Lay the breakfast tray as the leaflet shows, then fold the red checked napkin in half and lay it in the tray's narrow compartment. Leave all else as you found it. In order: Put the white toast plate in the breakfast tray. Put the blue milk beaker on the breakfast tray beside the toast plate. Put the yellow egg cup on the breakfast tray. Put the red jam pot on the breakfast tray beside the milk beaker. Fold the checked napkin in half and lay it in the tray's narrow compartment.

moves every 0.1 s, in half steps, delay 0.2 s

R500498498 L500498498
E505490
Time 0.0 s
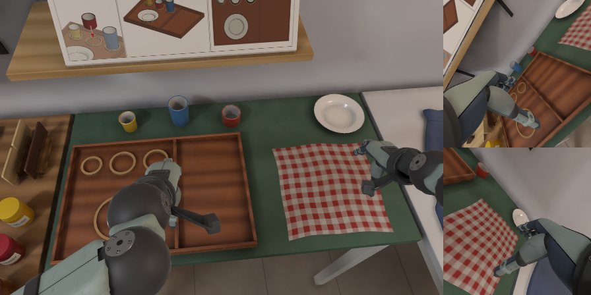C557 R580649330500600500496500600081t513490603i518589604m503590605r489590602e621600253 L480631307500600499504499400081t513510603i518411604m503411605r489410602e434588238

E517467
E529442
E535430
E530441
hold
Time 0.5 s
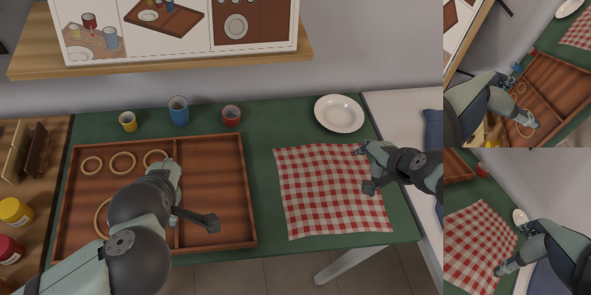C557 R580649330500600500496500600081t513490603i518589604m503590605r489590602e621600253 L480630307500600499504499400081t513510603i518411604m503411605r489410602e434588238

hold
hold
hold
hold
hold
hold
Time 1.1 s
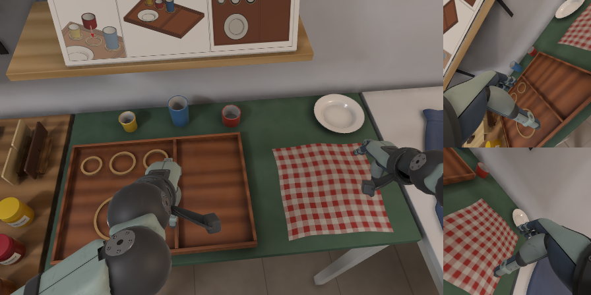C557 R580649330500600500496500600081t513490603i518589604m503590605r489590602e621600253 L480630307500600499504499400081t513510603i518411604m503411605r489410602e434588238

B503497502
B512488506
B523477512
B531469516
L510502507 B533467517
B528471514
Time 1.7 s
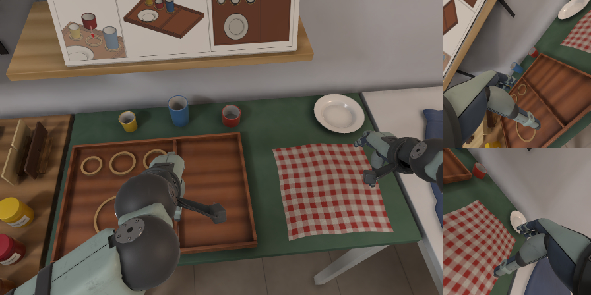C557 R582648338501600500494500600081t513490603i518589604m503590605r489590602e624600261 L483630312500600499507499400081t513510603i518411604m503411605r489410602e438588241

B518481509
hold
hold
hold
hold
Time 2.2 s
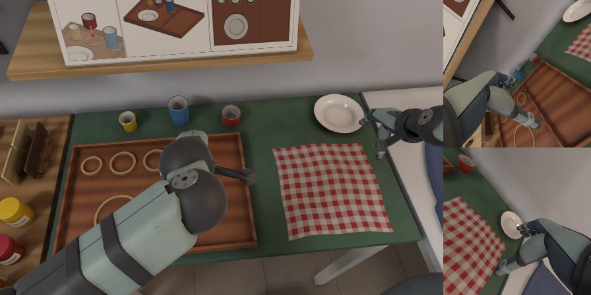C557 R588649351500600500490500600081t513490603i518589604m503590605r489590602e634600277 L490630322500600499510499401081t513510603i518411604m503411605r489410602e448588249

hold
hold
hold
hold
hold
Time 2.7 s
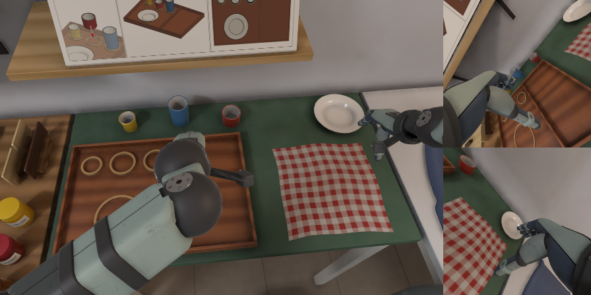C557 R588649351500600499490501600081t513490603i518589604m503590605r489590602e633600277 L490631322500600499510499401081t513510603i518411604m503411605r489410602e448588250

hold
R507506509506494503500t500502501i500498501m500498500r500498500 L484506516502504500500t500498501i500502501m500502500r500503500
R514512520512486505500t500506501i500494501m500494500r500494500 L466514535504508500500t500495501i500506501m500506500r500506500
R519520528517480510500t500509501i500491501m500491500r500491500 L451522549506510499500t500491501i500509501m500509500r500509500
R525524535523476512500t500510500i500490500m500489500r500490500 L437528560508514499500i500505500m500505500r500505500
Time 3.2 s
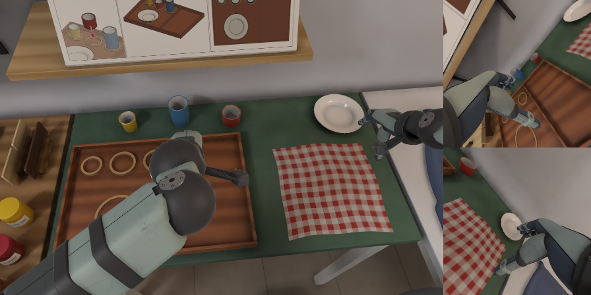C557 R589650353499600504485496599081t513492604i518586605m503587605r490587602e637603277 L486632326500600500507500400081t513508604i518414605m503413605r490413602e446590251

R526526537525474513500t500510500i500490500m500489500r500489500 L429530563508516499500t500495500i500504500m500505500r500505500
R526526539525472513500t500511500i500490500m500489500r500489500 L425530563508516499500t500495500m500502500
R526528539523472512500t500511500i500490500m500489500r500489500 L421532558508514499500t500485501i500509501m500506500
R526528537523472512500t500512500i500489500m500489500r500489500 L418532554508514499500t500499500i500501500m500501500
R528528537525472513500t500511500i500489500m500489500r500489500 L415532547510516499500t500504500
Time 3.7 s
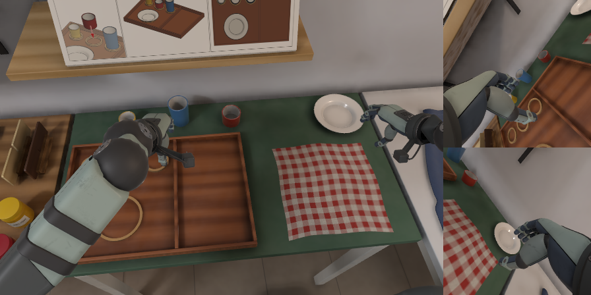C557 R595658365484596522463473589049t513508604i518570605m503570605r490571602e650620274 L467640343502600507493507400062t513496605i518423606m503421605r490421602e435601255

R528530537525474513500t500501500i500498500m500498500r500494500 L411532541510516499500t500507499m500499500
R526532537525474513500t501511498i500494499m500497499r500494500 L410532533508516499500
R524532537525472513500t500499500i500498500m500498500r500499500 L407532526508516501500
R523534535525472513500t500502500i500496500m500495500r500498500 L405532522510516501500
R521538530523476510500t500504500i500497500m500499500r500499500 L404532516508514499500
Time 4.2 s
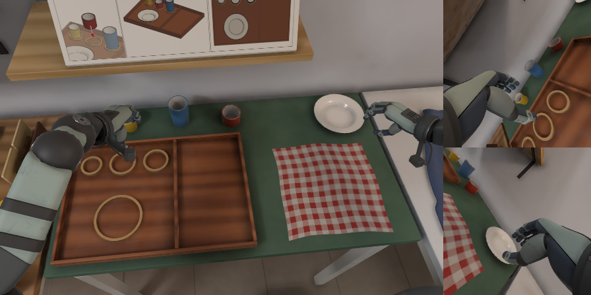C557 R602666376465586536447450568028t513520604i518559605m503561605r490559602e655633275 L443650354504599514478515403065t513499604i518422605m503421605r490421602e427612256

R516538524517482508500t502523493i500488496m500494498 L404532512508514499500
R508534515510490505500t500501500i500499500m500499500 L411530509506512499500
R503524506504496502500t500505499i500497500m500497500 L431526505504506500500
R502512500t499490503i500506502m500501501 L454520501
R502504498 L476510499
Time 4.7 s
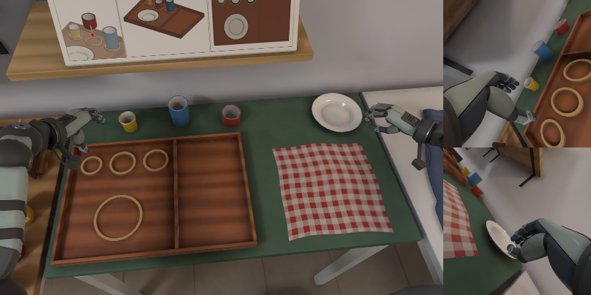C557 R605675382455579541441439553014t514529602i518553604m503557604r490558602e653639281 L421658358507598519468520407066t513500604i518422605m503421605r490421602e424618258

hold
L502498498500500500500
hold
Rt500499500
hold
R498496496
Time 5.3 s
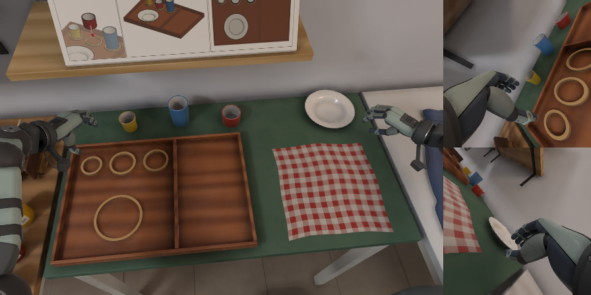C557 R606676382454579541442439553023t513522604i518558605m503557605r490558602e653640282 L417660359507598519468521408066t513500604i518422605m503421605r490421602e424620260

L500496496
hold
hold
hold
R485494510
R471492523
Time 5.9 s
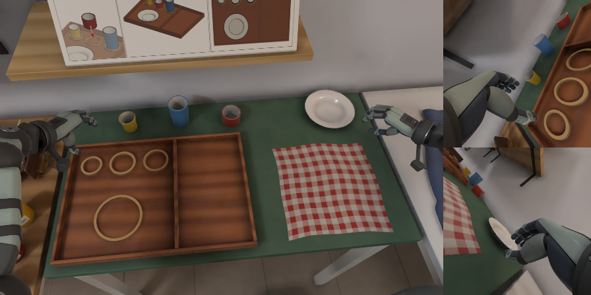C557 R605676382454579541442439553024t513521604i518558605m503557605r490558602e653640282 L417660358507598519468521408066t513500604i518422605m503421605r490421602e424619260

R469496527
R476504522
R487506511
R498506502
hold
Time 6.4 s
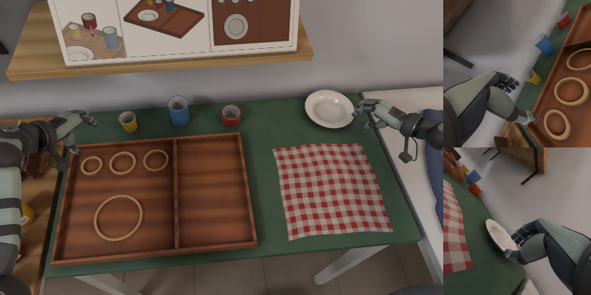C557 R599676388455579541441439553024t513521604i518558605m503557605r490558602e648639288 L417660359507598519468521408066t513500604i518422605m503421605r490421602e424619260

hold
hold
R494514501
R487526507r500499500
R483526512t500501500i500499500m500499500
R482518514i500498500r500498500
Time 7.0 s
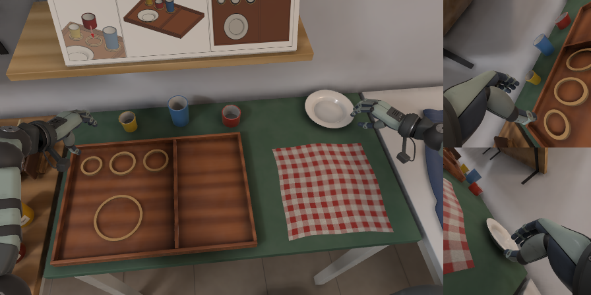C557 R599678388455579541441439553024t513521604i518558605m503557605r490558602e648640289 L417660358507598519468521408066t513500604i518422605m503421605r490421602e423619260

R482512514t500505500i500495500m500495500r500495500
R482508514i500495500r500495500
R487504507t500504500i500495500m500495500r500495500
Rt500504500i500495500m500495500r500495500
R500498498t500504500i500495500m500495500r500495500
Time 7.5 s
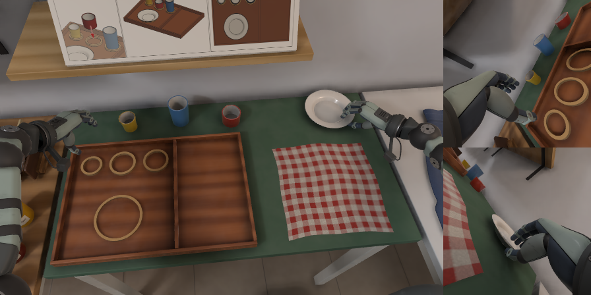C557 R594683392455579541441439553016t513525604i518554605m503554605r490554602e643643294 L417660359507598519468521408066t513500604i518422605m503421605r490421602e424619260

Rt500504500i500494500m500495500r500495500
Rt500499500i500494500m500495500r500494500
Ri500494500m500495500r500494500
Rt500502499i500498499m500499499
Rt502520493i499491496m500497498r500497499
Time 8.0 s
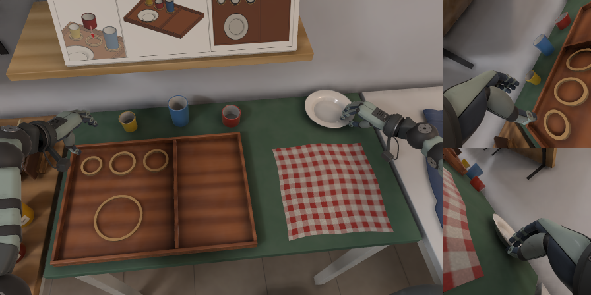C557 R593683393455579541441439553006t513528605i518547606m503547605r490547603e643643294 L417660358507598519468521408066t513500604i518422605m503421605r490421602e423619260

Rt504536482i498483491m501493495r501495498
Rt506542473i498477486m501489493r501493497
R502502498t506538475i498476485r501492496
R504506498498500500500t505537476i497475485m500489494
Rr502491496
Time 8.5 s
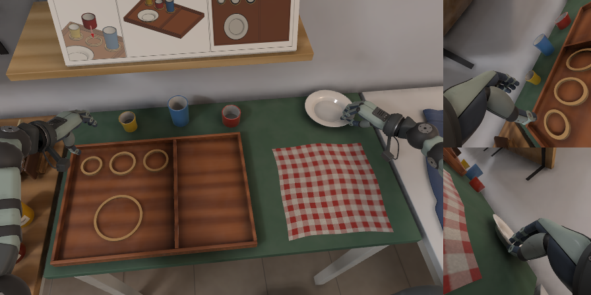C557 R593683393454578542442438552000t514532603i518545605m504544604r489545603e643643294 L417660358507598519468521408066t513500604i518422605m503421605r490421602e423619260

hold
hold
R502488500500502502500
R500466502503502506500
R500446502507502509500
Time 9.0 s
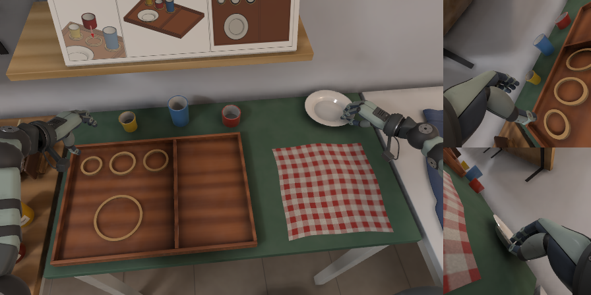C557 R593682393453578542442437551000t513532603i518545605m503544604r490544603e643643294 L416660358507598519468521408066t513500604i518422605m503421605r490421602e424620260

R498432502511500513500
R494422501512500515500
R490418501512500515500t503533478i498473483e502498496
R477424492509498511500
R462440476504496504500
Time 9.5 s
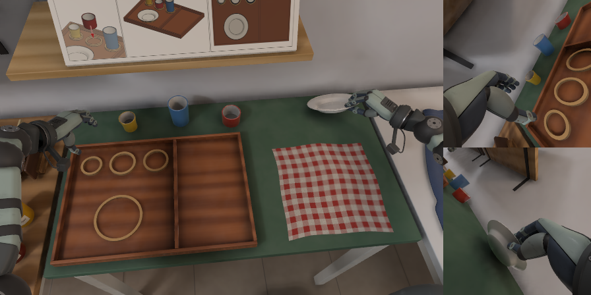C557 R592666394445568549450426545000t515535602i518546606m503543604r490541602e645641292 L417660359507598519468521408066t513500604i518422605m503421605r490421602e424620260

R438454461502494500500
R419466449502494500500t502532479i498472483
R409478444502494500500
R407488444500494500500
R406494442500494500500
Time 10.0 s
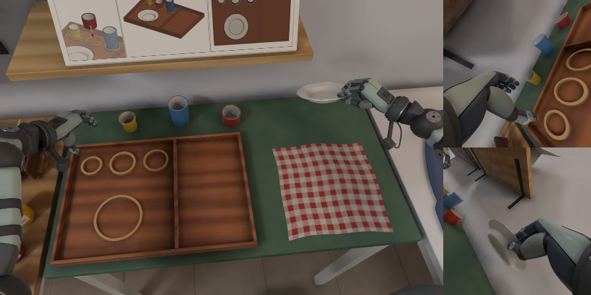C557 R578653387441564549451423541000t515535602i517546606m503542604r490541602e646636290 L417660358507598519468521408066t513500604i518422605m503421605r490421602e424620260

R404496442500492500500e487492513
R404496442502492502500e482496518
R406498442502494502500t501532480m502490494e475494524
R406496442500494500500e469488527
R406496442500492500500 Le499508508
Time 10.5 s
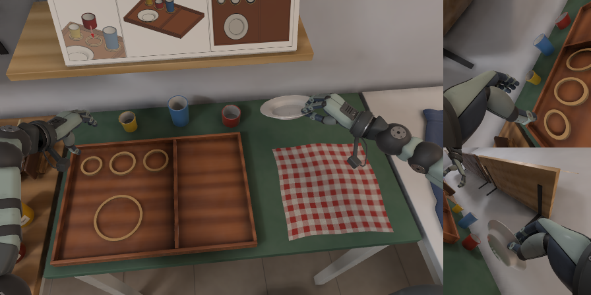C557 R552652372438564546448423538000t515535602i518546606m503542604r490541602e644633291 L416660359507598519468521408066t513500604i518422605m503421605r490421602e424620260

R406496442500492502500
R406498442500494502500
R406494442502494500500
R406494442502494500500t500532480
R406496442500494502500
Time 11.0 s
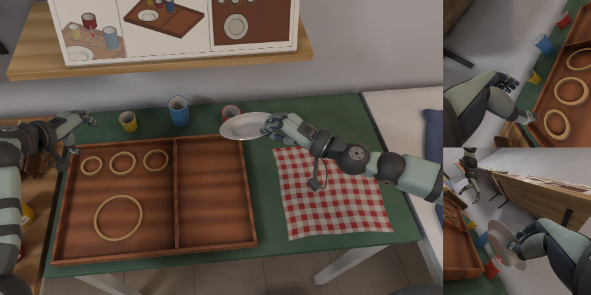C557 R526652357436564542446423535000t515535602i517546606m501542603r490540602e633629299 L416660359507598519468521408066t513500604i518422605m503421605r490421602e423621260

R408496442500494502500e428488531
R408498442500492500500t499532480m503489493e423492528
R408496442500492500500e415494525
R408496442500494502500
R408494442500494502500
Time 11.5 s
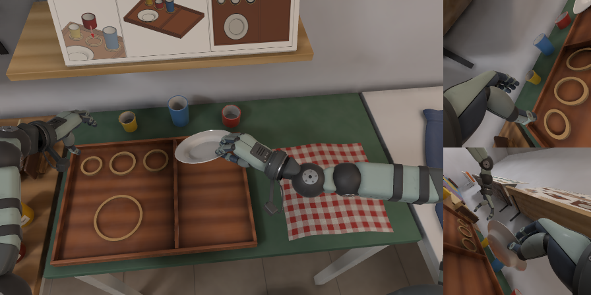C557 R499652342434564538444424532000t515535602i517546606m502542604r490541602e614624307 L416660359507598519468521408066t513500604i518422605m503421605r490421602e423621260

R408496442502494500500i498472482m501490493
R408496442502494502500
R408498440500494502500e406504498
R408500442500494500500t498531480m500491494e406510494
R409506444500496500500e405514488
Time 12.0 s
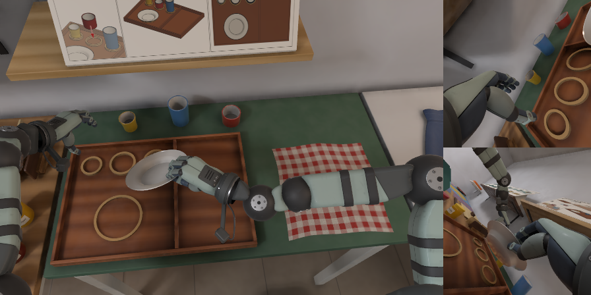C557 R470651325431564533442423528000t515534602i517545606m505542604r490541602e584621310 L416660358507598519468521408066t513500604i518422605m503421605r490421602e423620260

R417516447500496502500
R438524457t499531481m503489493
R463528474
R485522488
R498514496
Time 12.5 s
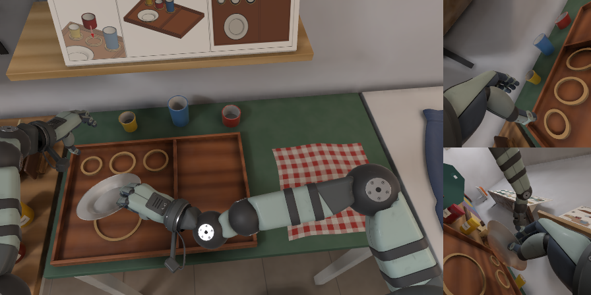C557 R449655313430564531441423526000t514534602i517545606m502542603r490541602e566625307 L416660358507598519468521408066t513500604i518422605m503421605r490421602e423620260

R502504496
hold
hold
hold
Rt498531481i498472482m502490494
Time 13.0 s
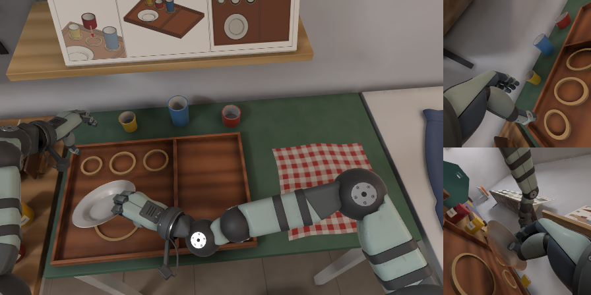C557 R447659311430564531441423526000t514534603i517545606m503542603r490541602e563627307 L416660359507598519468521408066t513500604i518422605m503421605r490421602e423620260

hold
R504496500
Rt498531481m503488493
hold
hold
R506516499498502496500t497531481m501490493
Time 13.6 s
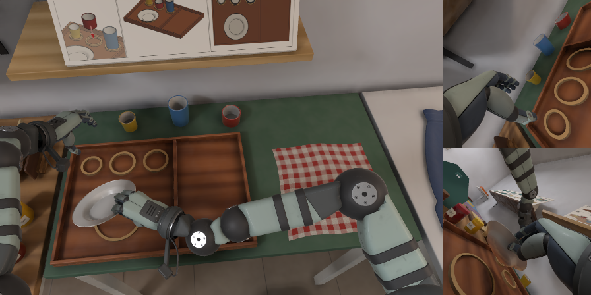C557 R447659312430564531441423526000t514534603i517545605m502542604r490541602e563626307 L416660359507598519468521408066t513500604i518422605m503421605r490421602e423620260

R510534499497500490500
R512544499495500487500m500491494
R512544499493500487500m499492495
R511540495493500487500m498493496e499520506
R511534495495500487500e498516504
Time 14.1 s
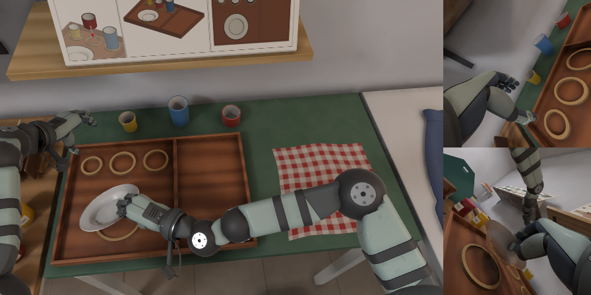C557 R449666312434569530437428528000t514534603i518545605m506543604r490541602e563628307 L416660359507598519468521408066t513500604i518422605m503421605r490421602e423620260

R511532495495500487500m499492495r501493496
R509534495495500489500t499525487i498479488m500493496r501495497
R507530495497500494500t499510496i500493497m500498499r500498499
R506526497498500496500t501501500i500502501m500501501r500500501
R504516498t500502499r500501500
